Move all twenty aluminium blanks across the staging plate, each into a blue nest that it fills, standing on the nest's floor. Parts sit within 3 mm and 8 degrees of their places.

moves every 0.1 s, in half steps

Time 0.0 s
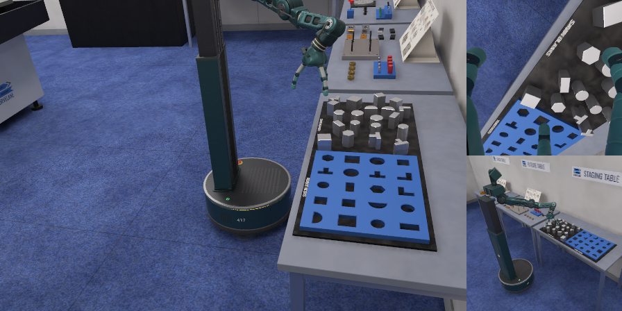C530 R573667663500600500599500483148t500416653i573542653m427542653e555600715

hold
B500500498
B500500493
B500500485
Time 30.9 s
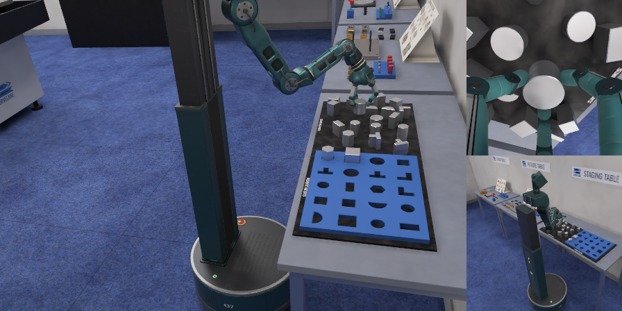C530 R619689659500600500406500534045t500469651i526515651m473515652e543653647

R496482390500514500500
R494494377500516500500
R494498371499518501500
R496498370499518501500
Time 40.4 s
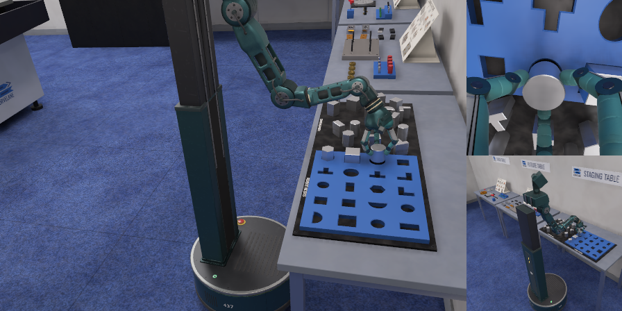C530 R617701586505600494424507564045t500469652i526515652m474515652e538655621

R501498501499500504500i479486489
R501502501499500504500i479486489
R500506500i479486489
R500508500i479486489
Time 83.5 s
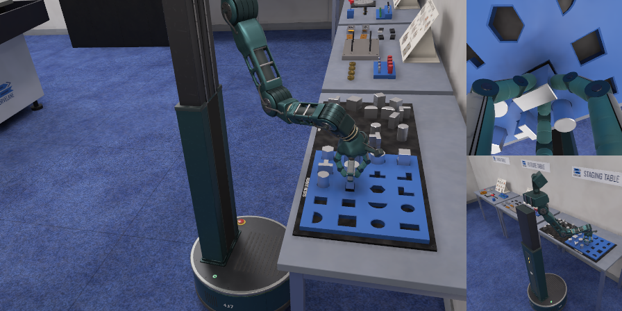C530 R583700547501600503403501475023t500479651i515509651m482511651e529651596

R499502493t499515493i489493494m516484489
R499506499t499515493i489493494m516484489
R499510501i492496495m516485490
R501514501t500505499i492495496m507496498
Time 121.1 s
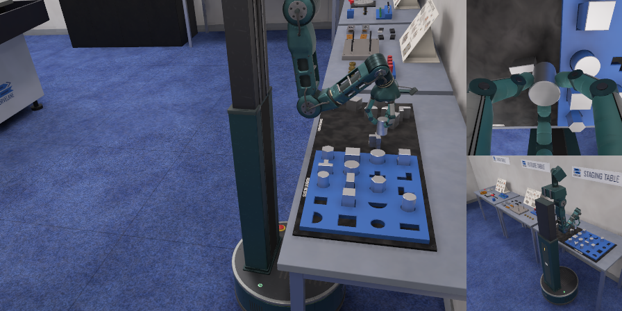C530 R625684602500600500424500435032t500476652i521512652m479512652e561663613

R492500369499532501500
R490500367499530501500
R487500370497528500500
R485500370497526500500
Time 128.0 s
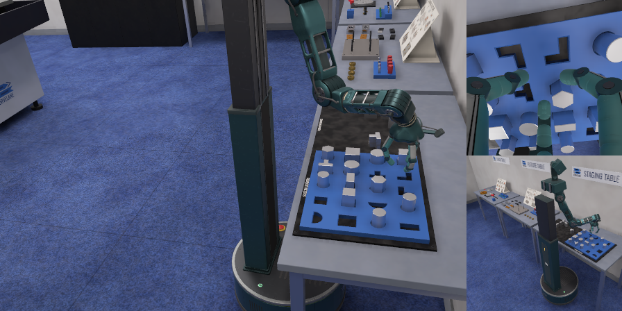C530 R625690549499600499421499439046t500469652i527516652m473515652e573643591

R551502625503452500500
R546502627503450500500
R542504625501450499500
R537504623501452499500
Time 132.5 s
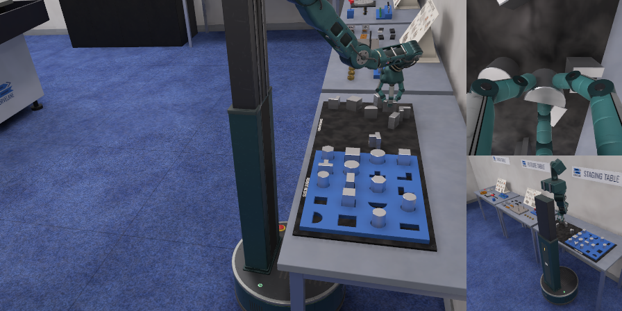C530 R654695673502600501570499428026t500479651i518511651m481511652e605629636

R511412440504530487500
R510420412504542487500
R489452386503554494500
R468484370501564504500
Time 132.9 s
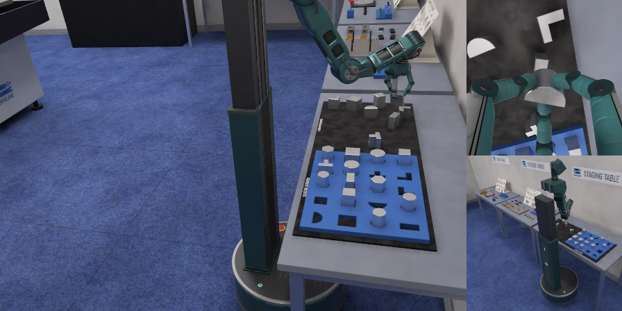C530 R653682653509600502542498409026t500479651i518511651m481511652e594638625

R452502363502570510500
R445506362500576511500
R442506362500582511500
R446502366502584510500
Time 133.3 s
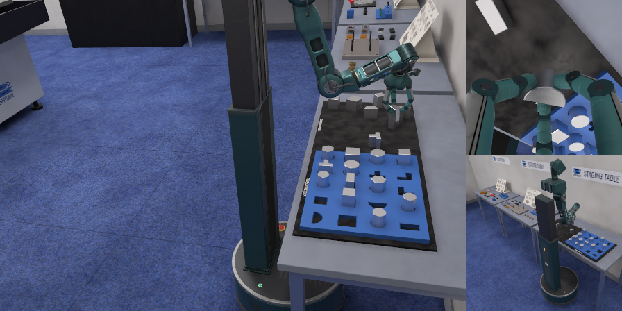C530 R642682624502600500486501401026t500479651i518511651m481511652e578645614

R452502366500586506500
R461502366499588501500
R465502365499586501500
R465500365499586501500
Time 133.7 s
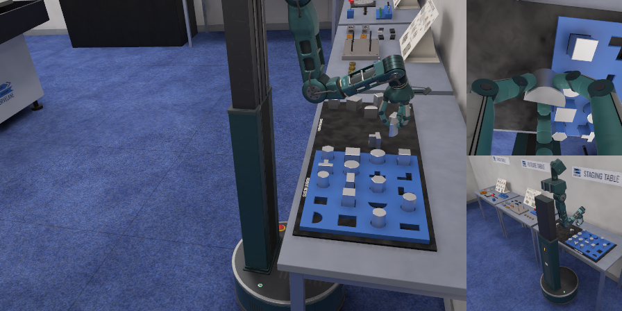C530 R633682595500600501430501429026t500479651i518511651m481511652e566648610

R462502365496584501500
R461502366496580501500
R456500367499576501500
R454500367497574500500
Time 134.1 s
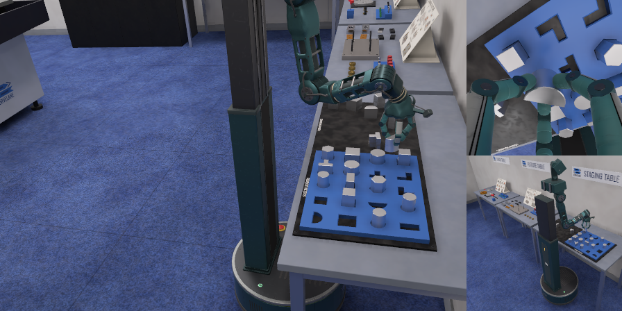C530 R624682567500600501402500480026t500479651i518511651m481511652e563648607

R449500369497570500500
R442504370499566501500
R438522372497564503500
R434542376497562503500
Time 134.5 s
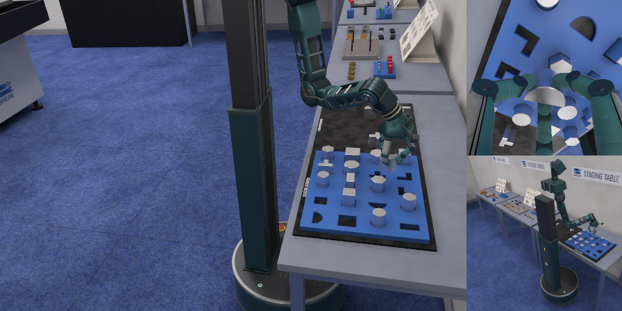C530 R612686540500600501404500528026t500479651i518511651m481511652e564647600

R435560392497554500500
R441568409497544500500
R454560435496530501500t500512494i483492491m519489489
R471542461497518503500i483492491
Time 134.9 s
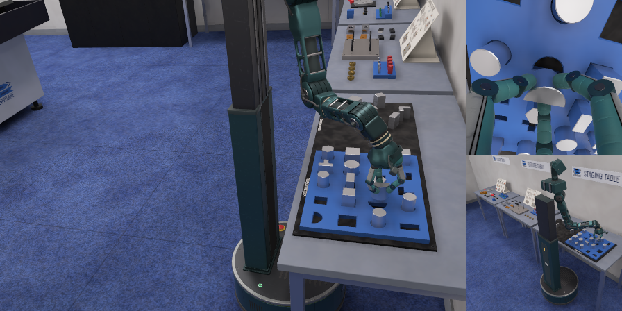C530 R601698523500600501416500554026t500479651i518511651m481511652e563645594

R487522482i483492491
R497506494i483492491
Ri483492492
Ri483492492
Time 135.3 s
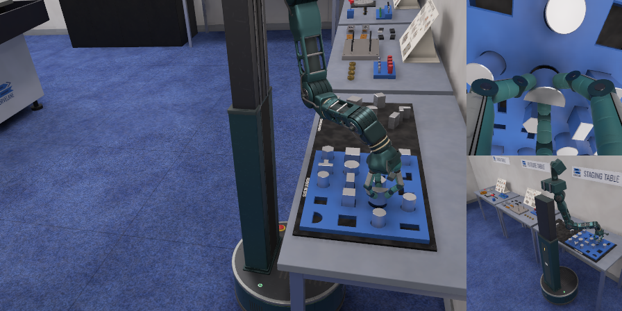C530 R600700521500600500417499556026t500479651i518511651m481511652e563645593

R500500500i483492492
R500504497501496499500i483492492
R500506497504494499500i483492492
R500508497i483492492
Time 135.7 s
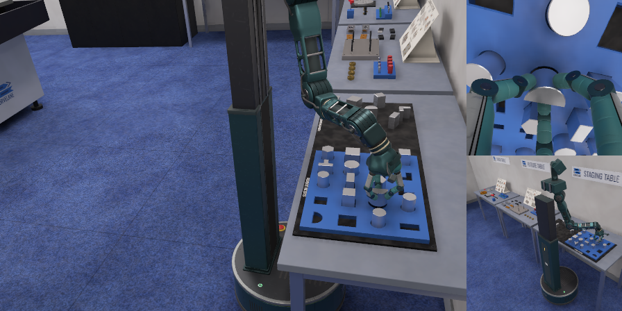C530 R600701521500600502416499554026t500479651i518511651m481511652e563645592

R501510499501498501500i483492492
R500510500i483492492
R499510501i483492491
R500510503i483492491
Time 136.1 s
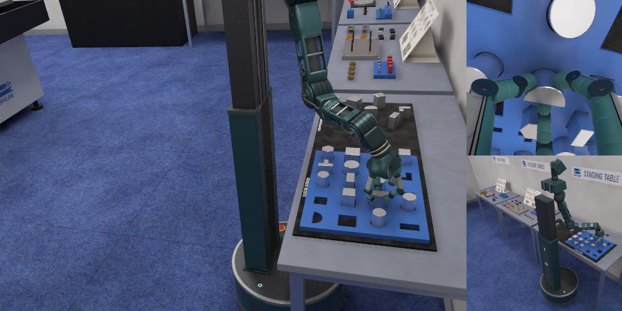C530 R600704521499600502415498553026t500479651i518511651m481511652e563644591

R500512500i483492491
R501510499i483492491
R500510500i483492491
R500510500i483492491
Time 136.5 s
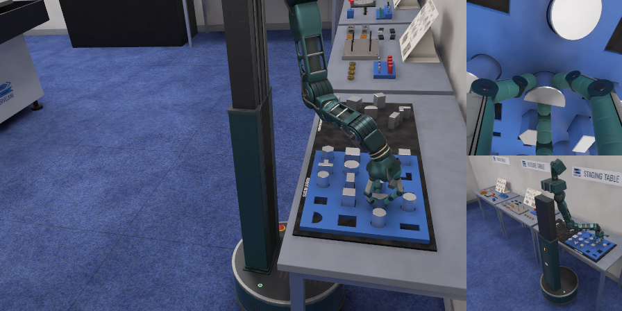C530 R600706521499600503415498553026t500479651i518511651m481511652e563644591

R500508500i483492491
Ri483492492
Rt500512495i483493492
Ri483493492
Ri483493492
Rt500506497i491496496m510494495
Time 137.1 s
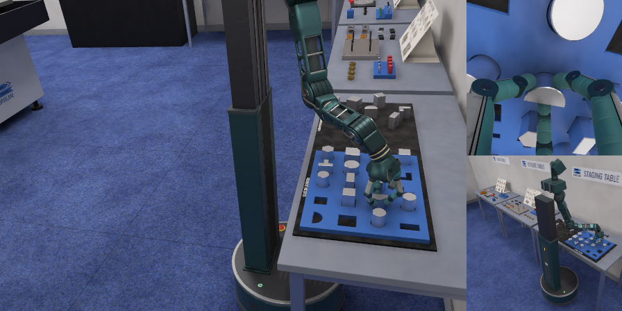C530 R600706521500600502415498553026t500479651i518511651m481511652e563644591

Rt500500499i499500500m501500500
R499488499499500499500t500499500i501500500m499500500
R500468500496500499500t500499500i501501500m499501500
R506448506496498499500t500498500i502501499m499501499
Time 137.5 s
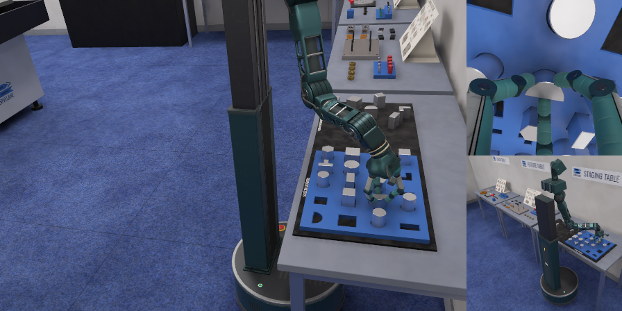C530 R600702521500600500415500553030t500478651i520511651m479512652e563645592

R513440518497494500500t500497500i502501500m499501499
R526452542500488500500t500496500i504502500m497502500
R543476567501482501500t500496501i504502501m497502501
R557494590501474501500t500496501m497502501
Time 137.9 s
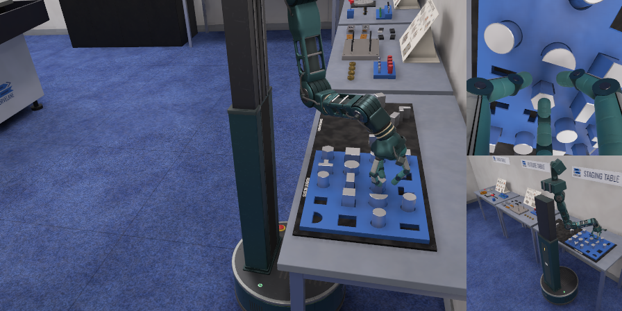C530 R607694532500600499410500544038t500473651i523513652m476514652e563646597

R566502610500468500500i502501501
R566502621501464499500t500498501i502501501
R562500625503462500500
R561500624503458500500
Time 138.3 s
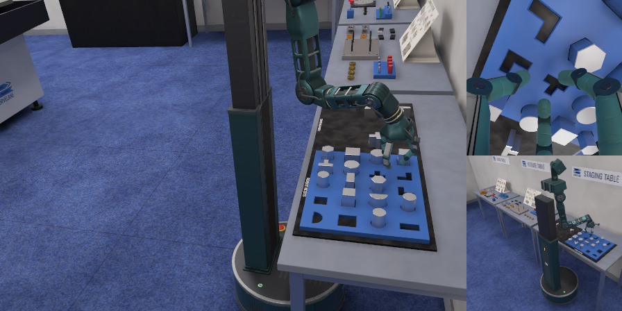C530 R621694558499600499402499518042t500471652i525514653m475514652e561648608

R561500627501456499500
R561500627501456499500
R561502627501454499500
R561502627503452500500
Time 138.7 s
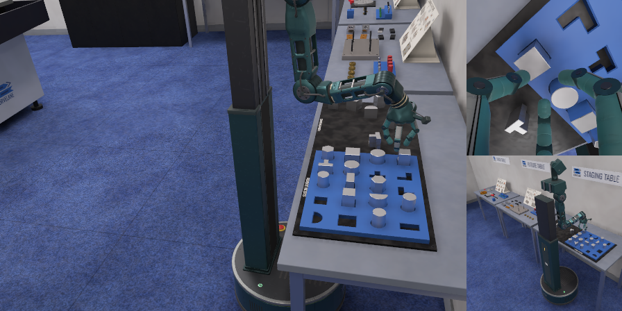C530 R633694585499600499401499484042t500471653i525515653m475514652e559648613

R561500627503452500500
R562500625503454497500
R563500627503456497500
R563500627503458500500
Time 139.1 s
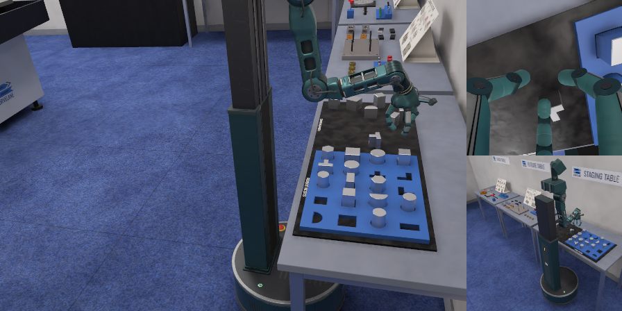C530 R646694612500600499412499452042t500471653i525515653m475514652e565648614

R562500628503460500500
R561500630503462500500
R555498630503462500500
R551498631503464497500
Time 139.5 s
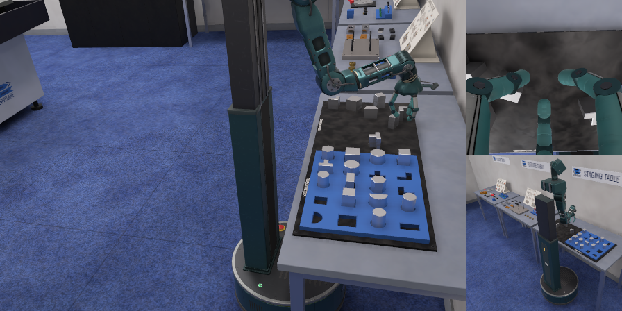C530 R658694640499600499430499429042t500471653i525515653m475514652e579645618

R547498635503468497500
R539500628503472500500
R534498614503474500500
R525502589501480499500
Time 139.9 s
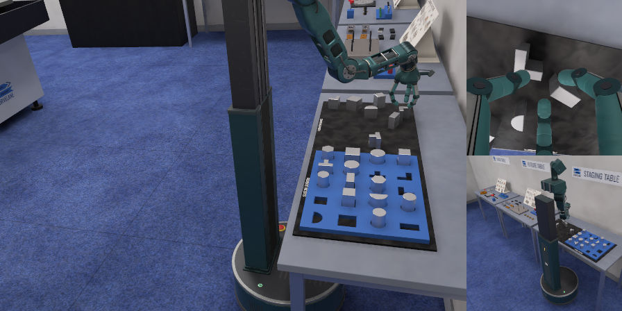C530 R665694666499600499446499416042t500471653i525515653m475514652e593638628

R515506559501488499500
R507508532501494499500
hold
R501500501
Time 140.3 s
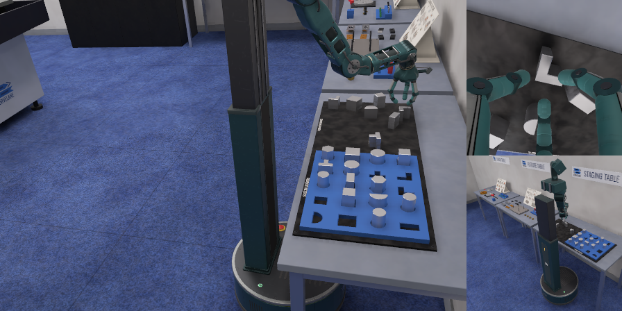C530 R667695672500600499449499414042t500471653i525515653m475514652e597636633

hold
hold
R500512500t500502499i497498499m502499499
R500526500t500506498i493496497m507496497
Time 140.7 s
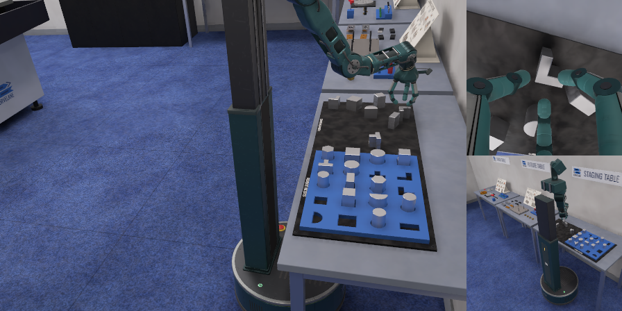C530 R667697672500600500449500414040t500472652i524514652m476514652e596636633

R500538500t500502499i497498499m502499499
R501544499t500505499i494497498m506497498
R501538499t500498501i503502502m497502502
R500526500
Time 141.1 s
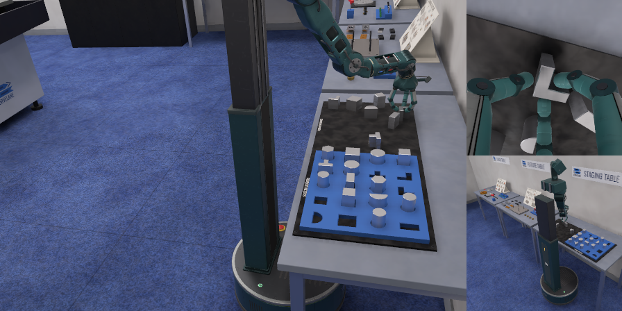C530 R667705672500600500449500414033t500475652i521512651m479512651e598635633

hold
hold
R499500499
hold
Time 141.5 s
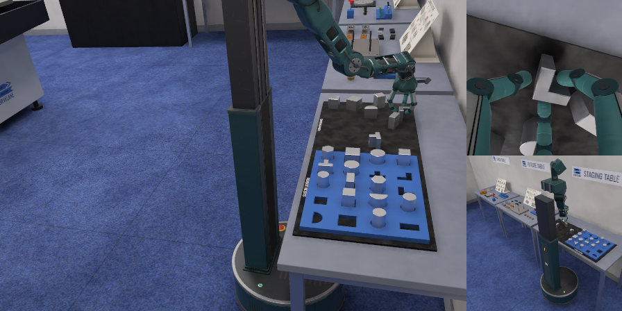C530 R667706672500600500449500414038t500473652i524514653m476514652e598635633

Rt500502500i497498500m502499500
Rt500507500i492496500m507496500
Rt500511500i489494500m510494500
Rt500511500i489494500m510494500
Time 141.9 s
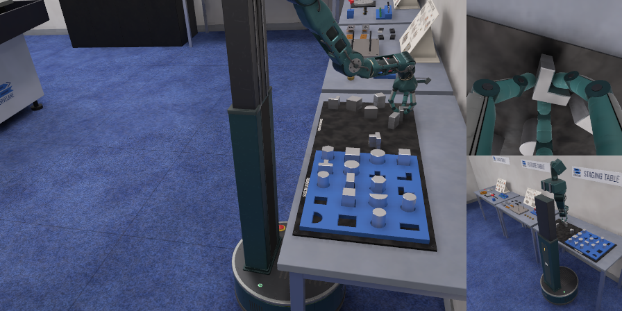C530 R667706672500600500449500414023t500480652i516509653m482510653e598635633

Rt500510501i495497500
Rt500501500i497499499m502499499
Rt500506496i490494494m510494494
Rt500512492i482490488m517490489
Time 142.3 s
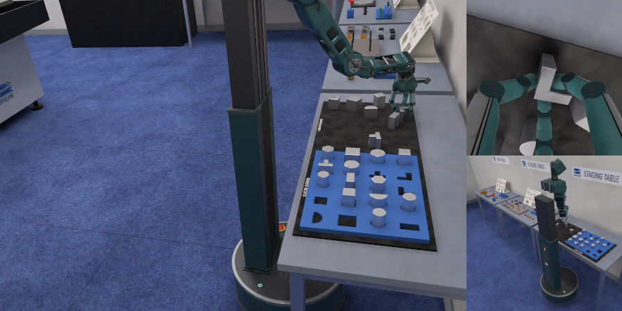C530 R667706672500600500449500414018t500483653i514508653m485509653e598635633

R500496500t500516491i478487486m521488487
R500476500
R501454501501498499500i479488487m519489488
R507432496500490500500
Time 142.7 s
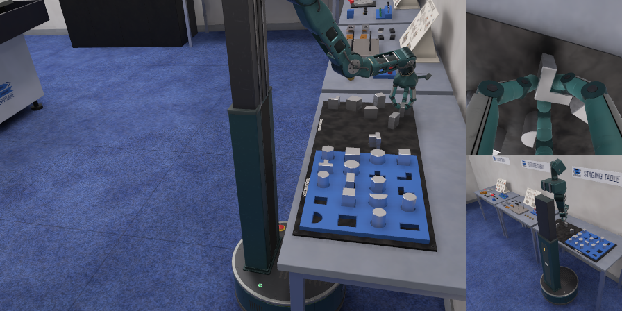C530 R667700672500600500450500413016t500484652i514508653m485508652e597635633

R513422490500478500500
R522434477500458500500
R528458460500438503500
R528480438500422503500
